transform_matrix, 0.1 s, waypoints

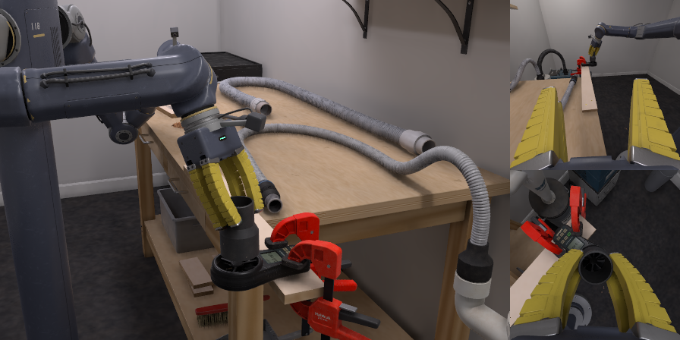R 656 -579 131, 38 -22 -90, -49 -87 0, 41. L 407 175 250, 28 -96 -7, -95 -29 11, 110. Camera 733 -1341 478, -6 94 -33, 100 7 0
right matrix: 0.783 -0.490 0.383 0.656 -0.438 -0.872 -0.219 -0.579 0.441 0.003 -0.898 0.131; gripper: 0.041
left matrix: 0.127 -0.950 0.284 0.407 -0.034 -0.290 -0.956 0.175 0.991 0.112 -0.069 0.250; gripper: 0.110

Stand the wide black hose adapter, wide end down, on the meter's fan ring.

right matrix: 0.787 -0.482 0.384 0.654 -0.431 -0.876 -0.216 -0.577 0.441 0.005 -0.898 0.120; gripper: 0.032
